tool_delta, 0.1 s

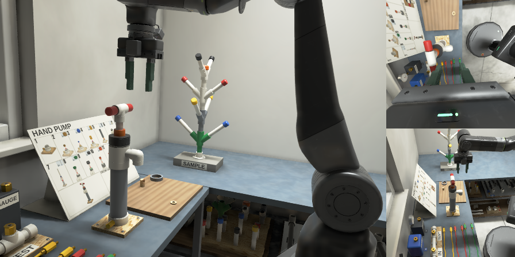R -139 54 801, -1 100 -1, 94 0 -33, 45. Base. Camera 476, 1 20 98, 100 -6 0

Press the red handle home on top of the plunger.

R497521495499500500500
